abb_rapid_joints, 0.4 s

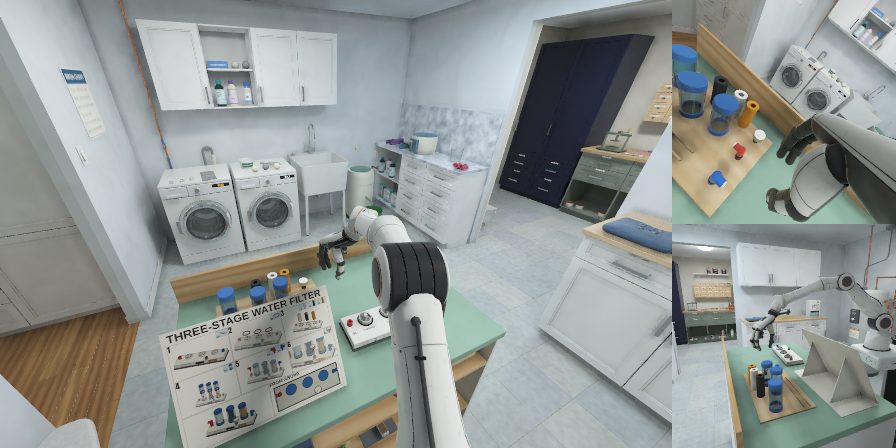R joints 8 40 72 18 47 -63, 816 -7 1007, -2 2 -100, 91 42 -1, 54, tips 21 27 176, 33 102 178, 9 102 178, -14 57 93, -30 55 84. Torso joints 550. Base. Camera 32 138 1644, 86 -18 -48, -20 -98 0
MoveAbsJ [7.6,39.8,72.0,18.3,47.5,-63.0], vmax, fine, tool0;
g_MoveTo 53.6;
Set_thumb [21.3,27.4,176.4];
Set_index [33.3,102.4,177.8];
Set_middle [8.7,102.2,177.7];
Set_ring [-13.8,57.4,93.1];
Set_little [-30.4,55.2,84.2];
Set_torso [550.2];
Set_base [0.0,0.0,0.0];

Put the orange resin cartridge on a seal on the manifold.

MoveAbsJ [-0.1,45.6,62.3,13.0,48.0,-53.9], vmax, fine, tool0;
g_MoveTo 48.7;
Set_thumb [20.9,31.1,176.5];
Set_index [33.3,101.8,178.3];
Set_middle [8.9,101.8,177.7];
Set_ring [-14.3,57.4,93.4];
Set_little [-29.4,55.1,84.3];
Set_base [0.0,0.1,0.0];
